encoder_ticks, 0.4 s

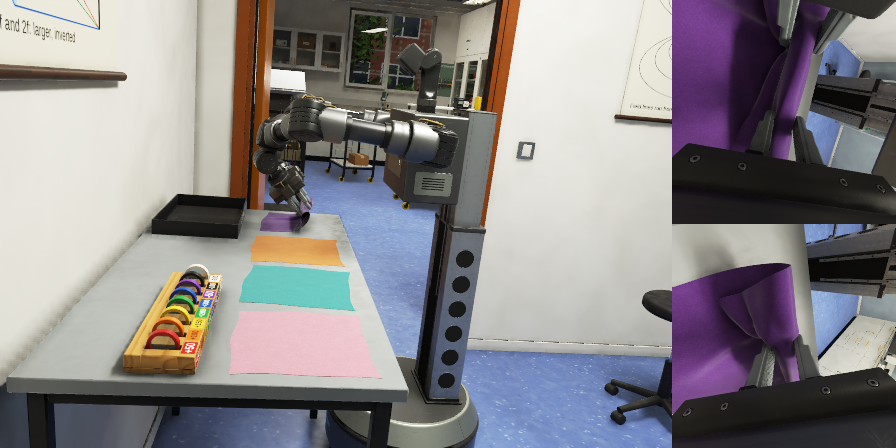R joints 100 14 -114 90 -61 51 87, 425 -68 66, -62 25 -74, -76 3 65, 26. L joints 99 7 -112 83 -65 52 81, 428 31 66, -63 -21 -75, -77 3 64, 26. Torso joints 688. Base. Camera 510 1767 464, -11 -96 -25, -99 9 9
3182,2210,756,3069,1357,2628,3033,26,3172,2129,773,2993,1305,2644,2975,26,688,0,0,2048

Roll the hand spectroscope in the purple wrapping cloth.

3177,2191,736,3027,1343,2686,3006,21,3168,2103,743,2942,1290,2713,2940,21,688,0,0,2048
